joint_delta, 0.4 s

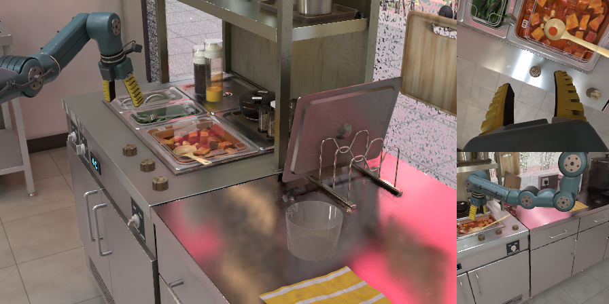R joints -43 7 66 33 -2 -93 7, 428 306 165, 19 14 -97, 58 -82 0, 74. Torso joints 397. Base. Camera -55 -1261 753, 42 81 -42, 89 -46 -1

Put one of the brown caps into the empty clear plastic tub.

R500499502502500497500499 T475
